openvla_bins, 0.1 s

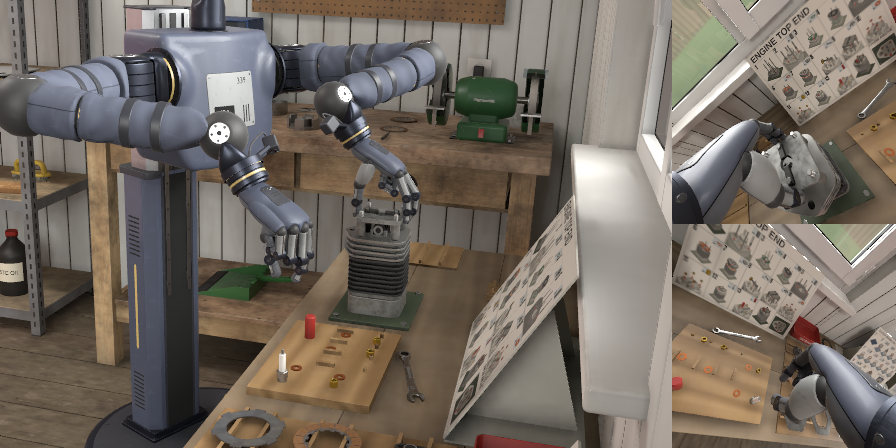R -74 71 1257, -4 96 29, 88 17 -45, 10, tips 15 29 124, 15 64 125, 7 44 74, -10 40 66, -21 39 60. L 84 -21 1551, -4 96 28, -97 -11 22, 77, tips 15 -2 125, 24 -94 125, 6 -94 125, -10 -43 56, -22 -42 51. Base. Camera 608, 4 -96 -29

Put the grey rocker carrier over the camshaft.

128 128 128 128 128 128 27 128 128 128 128 128 128 128 128 128 128 128 128 128 128 128 128 128 128 128 128 128 165 128 128 128 128 128 128 128 128 128 128 128 128 128 128 128 128 128 128
